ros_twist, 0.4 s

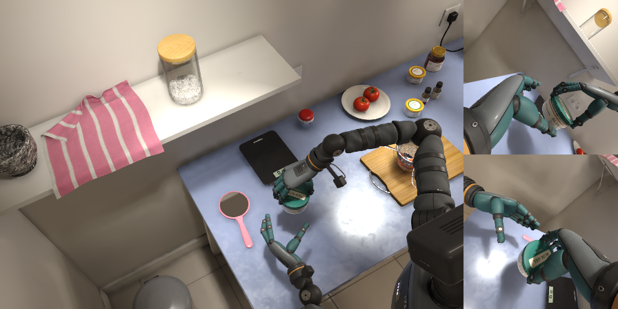R 416 -283 226, -1 0 -100, 86 51 -1, 84, tips 15 0 126, 23 98 126, 4 99 125, -13 95 121, -28 94 107. L 426 -197 204, 3 -100 0, -100 -3 1, 96, tips 15 12 123, 21 -106 124, 4 -106 125, -13 -107 122, -28 -104 102. Camera 336 375 1351, 23 -54 -81, -95 -29 -7

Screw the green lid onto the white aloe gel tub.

right_twist: {linear: {x: 0.012, y: 0.009, z: 0.020}, angular: {x: 0.00, y: 0.00, z: 0.00}}
right_gripper: {position: 0.069}
right_thumb: {thumb_x: -0.003, thumb_y: 0.000, thumb_z: 0.000}
right_index: {index_x: 0.000, index_y: 0.000, index_z: 0.000}
right_middle: {middle_x: 0.000, middle_y: 0.000, middle_z: 0.000}
right_ring: {ring_x: 0.000, ring_y: 0.000, ring_z: 0.000}
right_little: {little_x: 0.000, little_y: 0.000, little_z: 0.000}
left_twist: {linear: {x: -0.001, y: -0.001, z: 0.000}, angular: {x: 0.00, y: 0.00, z: 0.00}}
left_gripper: {position: 0.096}
left_thumb: {thumb_x: 0.000, thumb_y: 0.000, thumb_z: 0.000}
left_index: {index_x: 0.000, index_y: 0.000, index_z: 0.000}
left_middle: {middle_x: 0.000, middle_y: 0.000, middle_z: 0.000}
left_ring: {ring_x: 0.000, ring_y: 0.000, ring_z: 0.000}
left_little: {little_x: 0.000, little_y: 0.000, little_z: 0.000}
